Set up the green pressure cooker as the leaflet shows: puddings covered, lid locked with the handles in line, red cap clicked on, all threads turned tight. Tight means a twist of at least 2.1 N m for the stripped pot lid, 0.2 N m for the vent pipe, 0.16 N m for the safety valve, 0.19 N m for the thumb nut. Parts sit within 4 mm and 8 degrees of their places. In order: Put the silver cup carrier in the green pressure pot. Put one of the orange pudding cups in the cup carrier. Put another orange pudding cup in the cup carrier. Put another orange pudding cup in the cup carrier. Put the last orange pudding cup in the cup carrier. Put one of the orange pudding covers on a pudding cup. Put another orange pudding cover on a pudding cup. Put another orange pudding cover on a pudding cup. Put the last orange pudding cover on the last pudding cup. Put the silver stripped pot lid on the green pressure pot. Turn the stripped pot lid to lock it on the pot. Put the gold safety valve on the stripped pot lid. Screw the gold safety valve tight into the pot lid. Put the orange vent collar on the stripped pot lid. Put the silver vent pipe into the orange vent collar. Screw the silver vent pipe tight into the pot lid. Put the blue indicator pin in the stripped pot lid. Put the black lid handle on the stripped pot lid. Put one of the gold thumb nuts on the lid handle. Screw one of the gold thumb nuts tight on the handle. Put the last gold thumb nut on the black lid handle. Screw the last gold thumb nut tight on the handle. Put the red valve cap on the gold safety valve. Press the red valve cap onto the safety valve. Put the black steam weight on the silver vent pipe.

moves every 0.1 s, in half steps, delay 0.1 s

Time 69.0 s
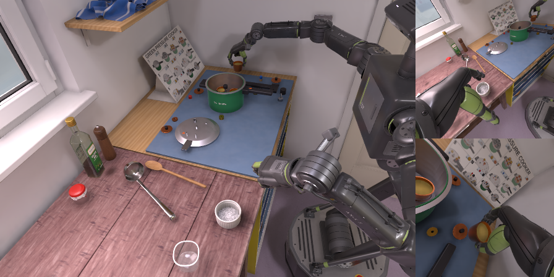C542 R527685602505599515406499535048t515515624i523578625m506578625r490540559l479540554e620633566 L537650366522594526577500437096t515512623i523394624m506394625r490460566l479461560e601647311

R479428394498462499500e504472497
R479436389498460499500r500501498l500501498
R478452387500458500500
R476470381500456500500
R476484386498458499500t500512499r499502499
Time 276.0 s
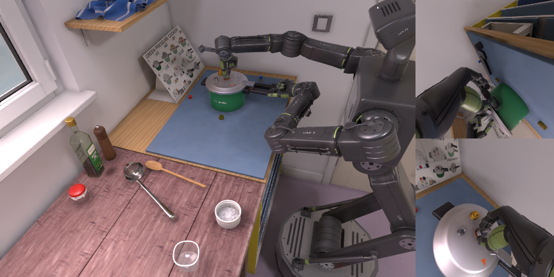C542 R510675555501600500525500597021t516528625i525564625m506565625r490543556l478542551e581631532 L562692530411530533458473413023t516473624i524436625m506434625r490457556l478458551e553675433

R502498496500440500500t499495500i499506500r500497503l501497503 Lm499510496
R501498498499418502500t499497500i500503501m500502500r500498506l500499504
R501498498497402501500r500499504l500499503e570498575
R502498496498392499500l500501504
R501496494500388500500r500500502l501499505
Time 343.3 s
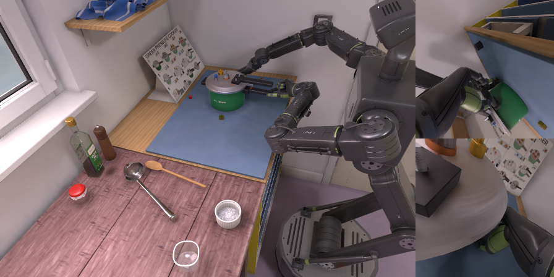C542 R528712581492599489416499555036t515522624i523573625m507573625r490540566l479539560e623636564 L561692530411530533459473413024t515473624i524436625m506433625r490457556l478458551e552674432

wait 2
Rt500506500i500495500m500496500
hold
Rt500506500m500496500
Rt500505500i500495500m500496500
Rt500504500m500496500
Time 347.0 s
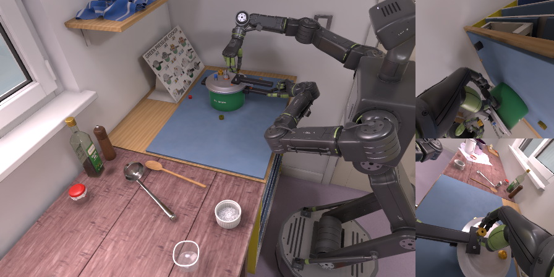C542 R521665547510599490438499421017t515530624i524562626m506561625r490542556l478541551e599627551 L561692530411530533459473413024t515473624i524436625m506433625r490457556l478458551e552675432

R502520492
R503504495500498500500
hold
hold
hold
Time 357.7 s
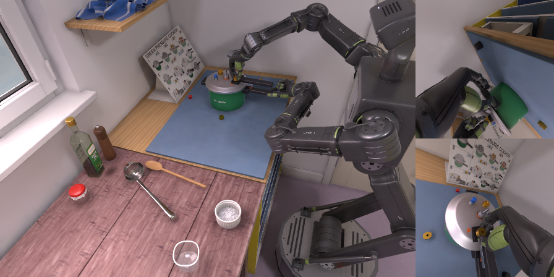C542 R521673545500600499459501591016t514531624i523563625m506561624r490542556l478542551e606612551 L561692530411530533459473413024t515473624i524435625m506433625r490457556l478458551e552674432

R503496499501614498500t504515495i499494498m500496498r500501500e416514427 Lt499489497m500510497
R504496500500614500500 Lt499488497i499504499
R503496499501586498500
R504496497499540497500 Lm500511496
hold
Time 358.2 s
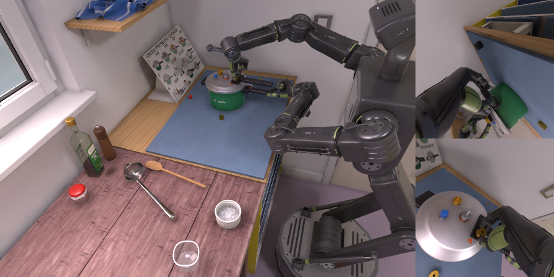C542 R521673545499600500543500590016t514530624i523562625m506561624r490543556l478542551e586616534 L561692530411530533458473413023t515472624i524436625m506433625r490457556l478458551e552674433

Rt505517495i499493498
hold
R504496497500500500500t502508498i500497499m500498499
R503496499500498500500t500499500i500501500m500501500
R504496500498496499500t500497500i500502500m500502500
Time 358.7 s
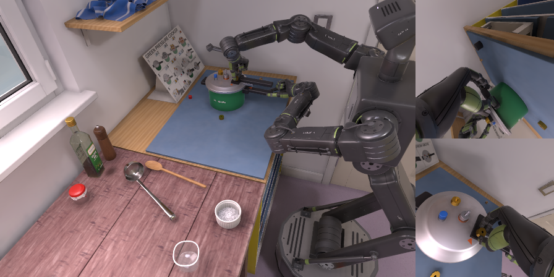C542 R521673545499600500546500589016t514531624i524563625m506561624r490543556l478542551e585617533 L561692531411530533459473413023t515473624i524436625m506433625r490457556l478458551e553674433

R505496498498494499500t500496500i500504500m500505500
R504494497498468499500i500504500
R502488496500424500500e546472543
R502488496500396500500e569470559
R504492496500388500500t501499500i500501500m500502501r500498504l500500502e575484564 Lt499490497i499502499m500509496
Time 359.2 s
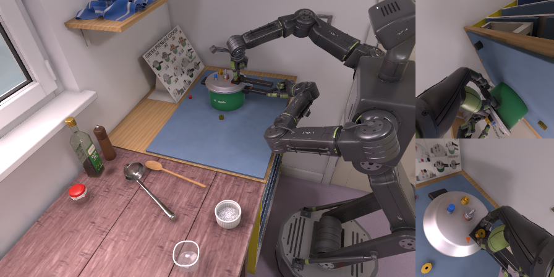C542 R521671545499600500508500600026t514526624i524567625m506566624r490543556l478542551e591613539 L561692531411530533458473413023t515473624i524436625m506433625r490457556l478458551e553674433

R503498495498388499500i500501500m500502501r500499504l500499503e577504565 Lt499488497i499503499m500510496
R501498494498390499500i500501500m500502501r500497504l501497504
R501498494500392500500i500501500m500502500r500499505l501498505
R502496496499398502500m500501500r500499505l500500503e561528543
R502496496499406502500r500501503l500500503
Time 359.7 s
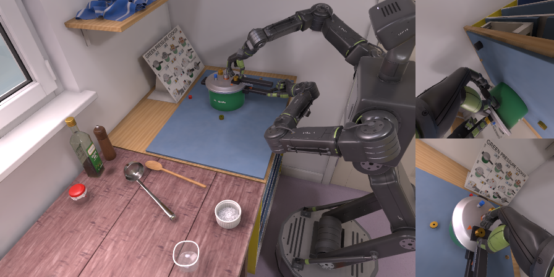C542 R521671545501600500418500557029t514525624i524569625m506569625r490540563l479539556e612614555 L561692531411530533459473413023t515473624i524436625m506433625r490457556l478458551e552675433

R502496496499414502500r500500502
R501498498500418500500r500500502
R499498497500420500500l500500501
R500498496500420500500e482556505
R502496496500418500500e468568497
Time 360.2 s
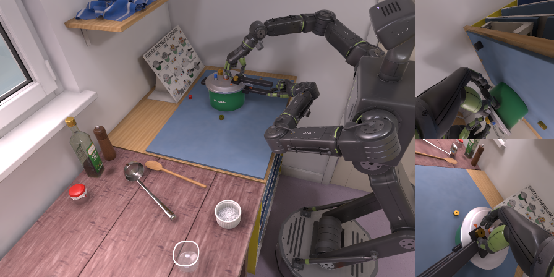C542 R520671545500600501402500481029t514525624i524569625m506569625r490540566l478539559e619623561 L561692531411530533459473413023t515473624i524436625m506433625r490457556l478458551e552675432

R504498497500412500500e447564485
R504500497500404500500
R503500495499406502500
R503502495501418503500
R504504497502426501500
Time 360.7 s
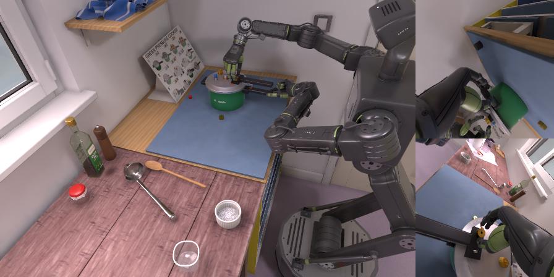C542 R521671545500600499442500418029t514525624i524569625m506569625r490540566l478539559e605635556 L561692531411530533459473413023t515473624i524436625m506433625r490457556l478458551e552674432

R504504497502440501500
R503500495502468501500
hold
hold
hold
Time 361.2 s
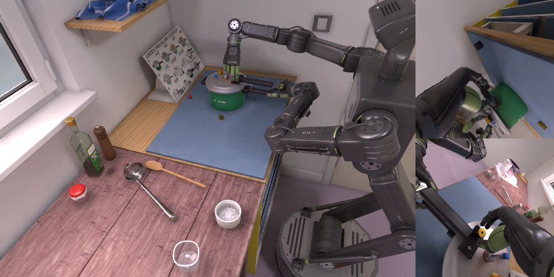C542 R520673545499600500481499402029t514525624i524569625m506569625r490540566l478539559e591634545 L561692530411530533458473413023t515473624i524436625m506433625r490457556l478458551e552674432

R504496496
Rt501502500i500498500m500497500 Lt500488496
Rt501504500i500496500m500496500
R504498497500504500500m500496500
R504498497500506500500t500503500i500496500m500496500
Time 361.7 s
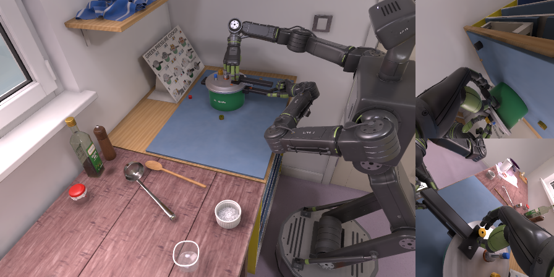C542 R521673545499600500481500402024t515527624i524566625m506566625r490540566l478539559e591634545 L561692531411530533459473413023t515473624i524436625m506433625r490457556l478458551e552674432

R504498497500508500500t500503500i500496500m500496500
R504496497500528500500
R504498496500556500500t500501500i500499500m500499500e565504554
R504498497500570500500t501513496i499494498m500495497r500500498l501500499
R504496497500580500500t503523492i498489496m500490495r500500497l501500497
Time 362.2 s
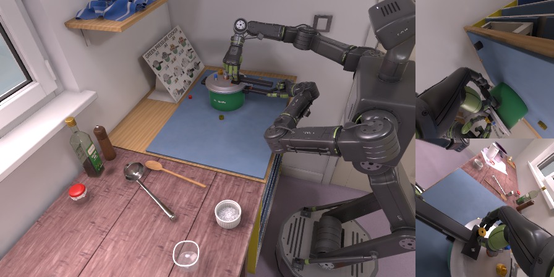C542 R521673545500600500452500412019t515529624i524564625m506563625r490540566l478539559e600635552 L561692531411530533458473413023t515473624i524436625m506433625r490457556l478458551e552674432

R502496496502590501500t503523492i498488496m500489495e574490541
R502496496499594502500i498488496r500500497
R502496496499592502500t503521493m499490496r500500497l500500498
R502496496500588500500t503519494i498489497l500500498
R502496496500586500500i498490497m499491497r500500497l500501498e511468501
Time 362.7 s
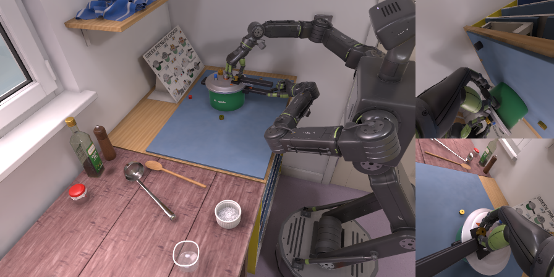C542 R521673545500600501403500476015t514532624i524563625m506562624r490540562l479539555e618632562 L561692531411530533459473413023t515473624i524436625m506433625r490457556l478458551e552675432

R501496498499586502500t503517494m500492497r500500497l501501498
R501496498500586500500t503515495i499491497m500493497l500501498e480466486
R501496498500594500500t503514496i499492498m500494498r500501497l500501498
R501496498500602500500t502511497i499494498m500496498
R501496498500608500500t502510498m500497499l500501498e430474457
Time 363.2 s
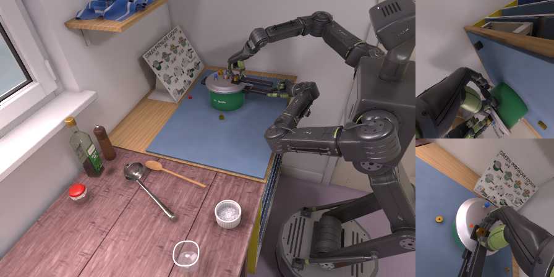C542 R521673545500600500418500557016t515531624i524563625m506561625r491541558l479541552e615623559 L561692530411530533459473413023t515473624i524436625m507433625r490457556l478458551e552675432

R501496498500612500500t502511497m500496499r499501499
R503496499501616498500t502513496
R503498499501616498500r499502499
R503498499501614498500t502513496i499496499m500497499e417496419
R503498499501612498500t503513496e424490409
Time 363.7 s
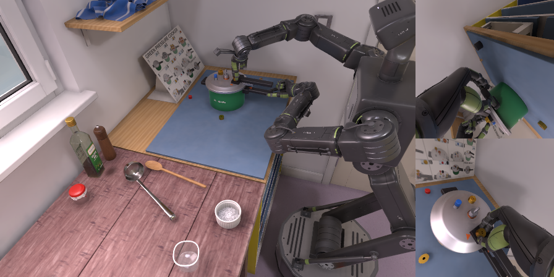C542 R521673545500600499498501600017t515529624i524562625m506561625r490542556l478542551e595620545 L561692530411530533458473413023t515473624i524436625m507433625r490457556l478458551e552674432

R504496497500584500500
R504496497500538500500t504515496
R504498500
hold
Rt504513496
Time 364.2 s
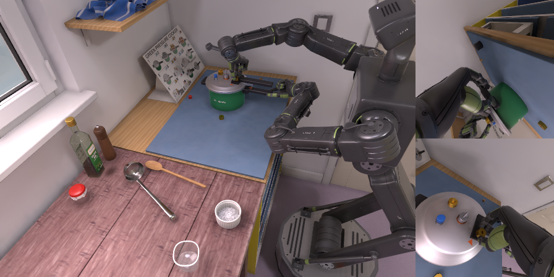C542 R521673545500600500554500584017t514529624i524562625m507561625r490543556l478542551e583620532 L561692531411530533458473413023t515473624i524436625m507433625r490457556l478458551e553674433

Rt502506498i500498499m500498499
R503498499497498501500t499500500i500501500m500501500
R503498499497496501500t500498500i500503500m500503500
R503496499498494499500t500496500i500505500m500505500
R504494497500466500500t501496500i500505500m500507500r500499502l500499502e518484518
R502490496500422500500t501497500i500504500m500506500r500499504l500499503
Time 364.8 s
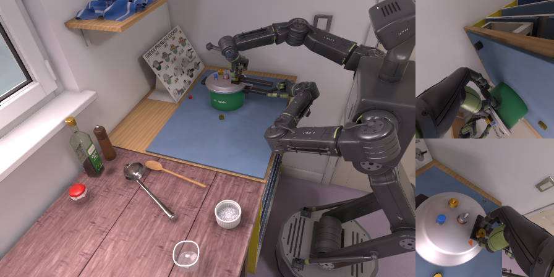C542 R521673546500600500552500586023t514526624i524565625m507564625r490543556l478542551e584620533 L561692531411530533458473413023t515473624i524436625m507433625r490457556l478458551e552674433

R502488496498394499500t501499500r501497505l501498506
R502492496498386499500t501501500r500499506l500499504e577484569 Lt500489498i500503500
R503496495500386500500r500500504e581494567 Lt500488497i500503499m499511496
R501498494499386502500t500501500r500500504l500500502
R501498494499388502500r500500502e577522556
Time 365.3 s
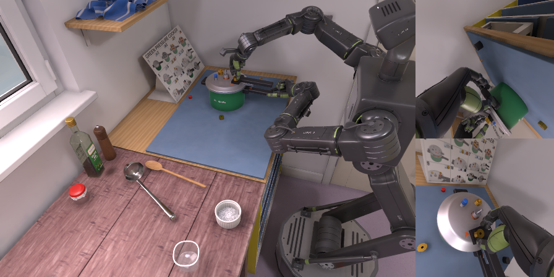C542 R521671546501600500462500593030t515524624i524568625m507569625r490541563l478540556e602614549 L561692531411530533458473413023t515473624i524436625m506433625r490457556l478458551e552674433

R502498496500396500500r500500502
R502496496500402500500i500501500l501500502
R500498496497410501500r500500501
R500498496497416501500
R502498496500418500500l500499501
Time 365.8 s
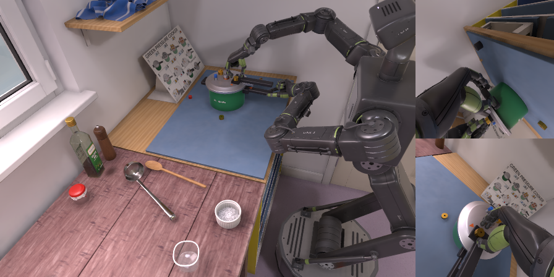C542 R521671545501600501404500529030t515524624i524569625m507569625r490541566l479540559e619621560 L561692531411530533459473413023t515473624i524436625m506433625r490457556l478458551e552674432

R501496498500418500500
R502496496500418500500e469554496
R502498496499414502500
R504500497500408500500
R503498495502408501500
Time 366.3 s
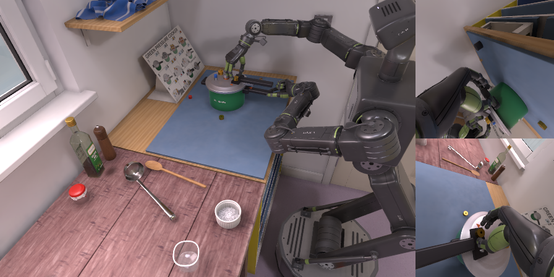C542 R521671545500600500416500446030t515524624i524569625m507569625r490540566l479539560e614632560 L561692531411530533458473413023t515473624i524436625m506433625r490457556l478458551e552675432

R501502494502418501500
R502504496500426500500
R504506497500434500500
R504502496502460501500
hold
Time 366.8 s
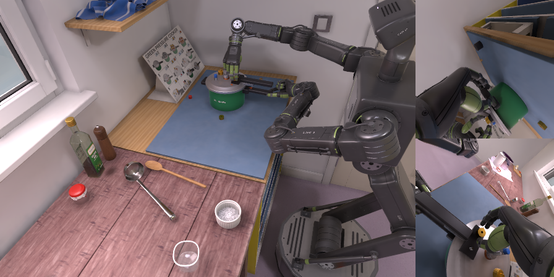C542 R521673545500600499476499403030t515524624i524569625m507569625r490540566l479539560e593634547 L561692531411530533458473413023t515473624i524436625m506433625r490457556l478458551e552675432

hold
hold
hold
R503498495500500500500
Rt500504500i500497500m500495500
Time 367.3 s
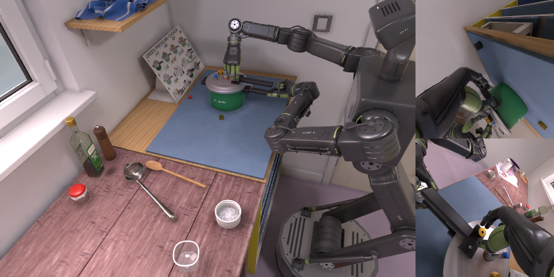C542 R521673545499600500481500402030t515524624i524569625m507569625r490540566l479539560e591634545 L561692531411530533459473413023t515473624i524436625m506433625r490457556l478458551e552675432

R506498496500502500500
R506498496500504500500t500504500i500497500m500495500
R504496497500506500500t500504500i500497500m500496500
R502496496502522501500i500497500m499500500
R502498496502550501500t500503500i500497500m500500499
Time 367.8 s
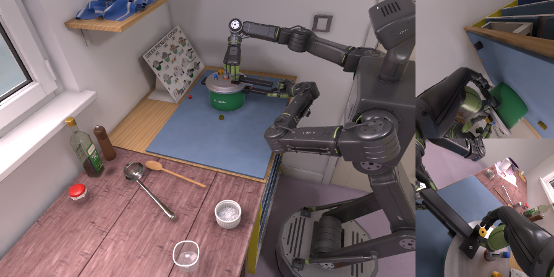C542 R521673545500600500479499402021t515529624i524566625m507565626r490540566l479539560e592634546 L561692531411530533458473413023t515473624i524436625m506433625r490457556l478458551e552675432

R505498498500570500500t500499500i500499501m500499500e578504559
R504496496500582500500t501511497i499496499m500494498r500500499l500501499
R502496496500590500500t503521493i498490497m499488496r500500497l501500497e575488542
R502498496499592502500t503526490i498489495m499487494
R502496496499590502500t502516495i499493498m500492497r500500497l501501497
